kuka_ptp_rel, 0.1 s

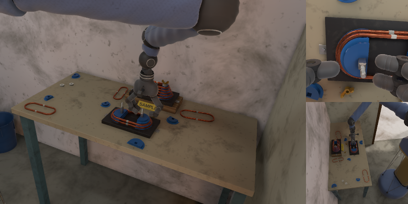R joints 79 85 -105 109 -65 -10 40, 511 -652 76, 0 0 -100, 32 95 0, 48, tips 0 -36 159, 15 35 161, -15 35 161. Torso joints 840. Base. Camera -435 -689 702, 86 0 -51, 5 -99 9

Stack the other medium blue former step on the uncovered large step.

GRIP(51.7)
SET_thumb({thumb_x 0.0, thumb_y -1.9, thumb_z 2.0})
SET_index({index_x 0.0, index_y 2.7, index_z 1.9})
SET_middle({middle_x 0.0, middle_y 2.7, middle_z 1.9})
